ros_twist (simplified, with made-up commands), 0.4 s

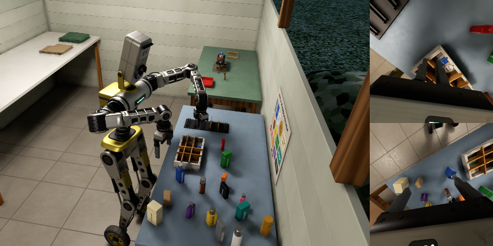R 390 -250 275, 0 0 -100, 0 100 0, 110. L 407 229 128, 0 -1 -100, 78 -63 1, 21. Base. Camera 924 -1293 1189, -32 78 -54, 91 41 5

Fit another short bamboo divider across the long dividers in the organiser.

right_twist: {linear: {x: 0.000, y: 0.000, z: 0.000}, angular: {x: 0.00, y: 0.00, z: 0.00}}
right_gripper: {position: 0.110}
left_twist: {linear: {x: 0.009, y: 0.271, z: -0.016}, angular: {x: 0.00, y: -0.01, z: 1.15}}
left_gripper: {position: 0.021}
cmd_vel: {linear: {x: 0.000, y: 0.000}, angular: {z: 0.000}}
